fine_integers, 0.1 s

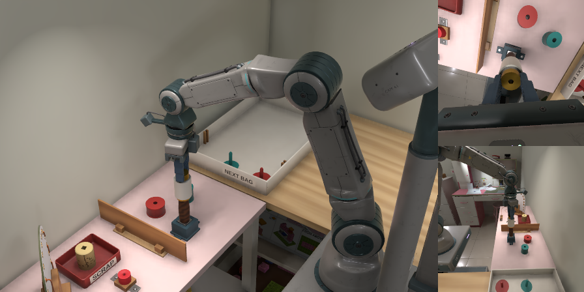R 509 76 207, 0 0 -100, 37 -93 0, 31. Camera -249 966 1108, 48 -66 -58, -81 -58 -1
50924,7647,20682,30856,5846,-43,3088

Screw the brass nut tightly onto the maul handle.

50914,7660,20676,31359,2808,-99,86
